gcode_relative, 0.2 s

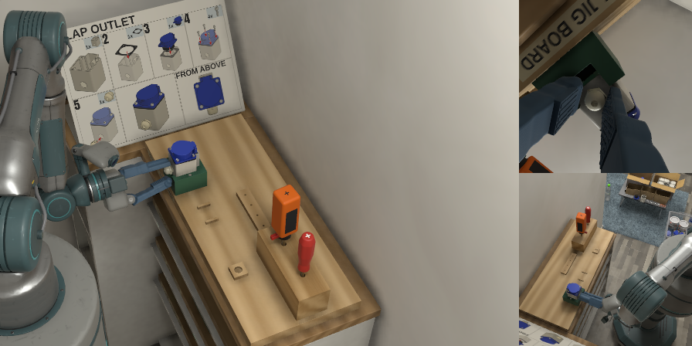R 462 226 86, 99 -16 -1, 10 57 82, 24. Base. Camera -154 -936 1503, 41 54 -74, 82 -57 4

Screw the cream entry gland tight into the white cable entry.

G91 G1 X-0.4 Y-4.1 Z0.7 A23.9 B-3.7 C-0.8 S14.4
